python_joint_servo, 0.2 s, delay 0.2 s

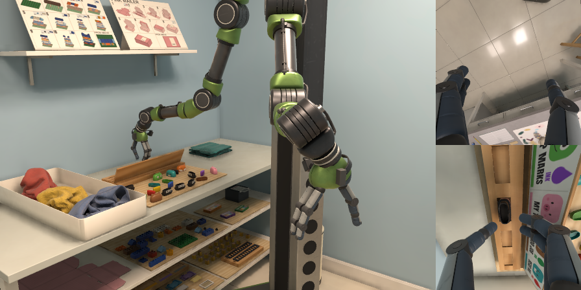R joints 47 13 67 -8 -41 -168, 435 -607 102, 0 0 -100, -58 81 0, 37, tips 0 -28 145, 12 26 146, -12 27 147. L joints 65 32 67 -39 -113 -76, 253 740 271, 0 0 -100, -100 0 0, 126, tips 0 75 145, 12 -74 147, -12 -74 147. Torso joints 815. Base. Camera 732 1392 632, -33 -92 -23, -94 34 -1
right.servo_j([0.812, 0.231, 1.171, -0.134, -0.717, -2.932])
right.gripper.move(0.037)
right.move_thumb(0.000, -0.028, 0.145)
right.move_index(0.012, 0.026, 0.146)
right.move_middle(-0.012, 0.027, 0.147)
left.servo_j([1.134, 0.552, 1.178, -0.685, -1.972, -1.332])
left.gripper.move(0.126)
left.move_thumb(0.000, 0.075, 0.145)
left.move_index(0.012, -0.074, 0.147)
left.move_middle(-0.012, -0.074, 0.147)
torso.move(0.815)
base.move(0.000, 0.000, 0.000)

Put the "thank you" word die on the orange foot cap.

right.servo_j([0.618, 0.068, 1.498, -0.293, -0.904, -2.683])
right.gripper.move(0.039)
right.move_index(0.012, 0.027, 0.146)
right.move_middle(-0.012, 0.028, 0.147)
